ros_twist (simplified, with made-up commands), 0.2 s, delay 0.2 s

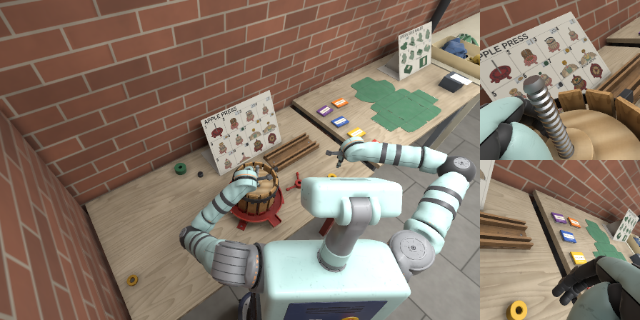R 531 -216 242, 0 0 -100, 92 -39 0, 40, tips 13 13 104, 17 66 106, 4 65 105. L 476 136 189, 13 -42 -90, -95 -30 0, 46, tips 13 -10 105, 18 -69 105, 3 -69 105. Base. Camera -179 249 1092, 64 -4 -76, -3 -100 3

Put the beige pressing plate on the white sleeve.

right_twist: {linear: {x: 0.000, y: 0.000, z: 0.000}, angular: {x: 0.00, y: 0.00, z: 0.00}}
right_gripper: {position: 0.040}
right_thumb: {thumb_x: 0.000, thumb_y: 0.000, thumb_z: 0.000}
right_index: {index_x: 0.000, index_y: 0.000, index_z: 0.000}
right_middle: {middle_x: 0.000, middle_y: 0.000, middle_z: 0.000}
left_twist: {linear: {x: -0.001, y: 0.000, z: -0.008}, angular: {x: 0.00, y: 0.00, z: 0.00}}
left_gripper: {position: 0.031}
left_thumb: {thumb_x: 0.000, thumb_y: 0.000, thumb_z: 0.000}
left_index: {index_x: 0.000, index_y: 0.000, index_z: 0.000}
left_middle: {middle_x: 0.000, middle_y: 0.000, middle_z: 0.000}
cmd_vel: {linear: {x: 0.000, y: 0.000}, angular: {z: 0.00}}
